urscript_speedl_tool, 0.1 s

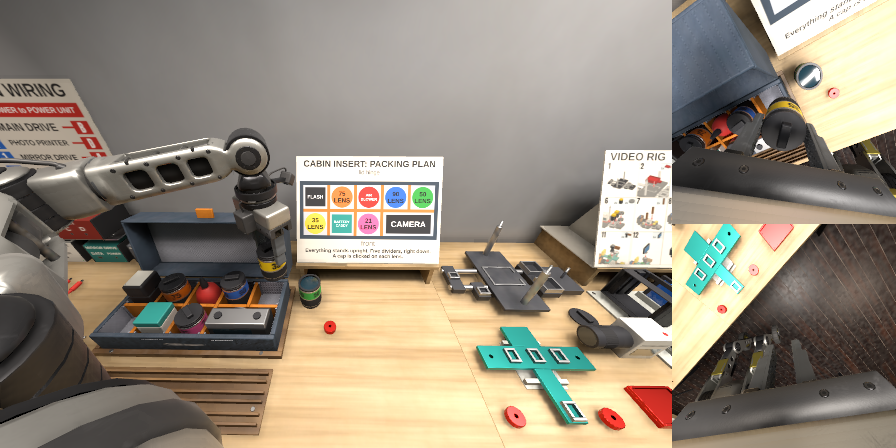R 451 235 -23, 0 100 0, 85 0 -52, 22. L -137 314 354, 0 100 1, 76 0 -65, 55. Base. Head 31 34. Camera 507, 0 57 82, 100 0 0

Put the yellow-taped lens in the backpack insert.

speedl(in_tool([0.000, 0.000, 0.000, 0.00, 0.00, 0.00]), a=5) # right
rq_move(203) # right
speedl(in_tool([-0.187, -0.141, -0.001, 0.00, 0.00, 0.00]), a=5) # left
rq_move(151) # left
set_base([0.000, 0.000, 0.00])
set_head([0.00, 0.00])
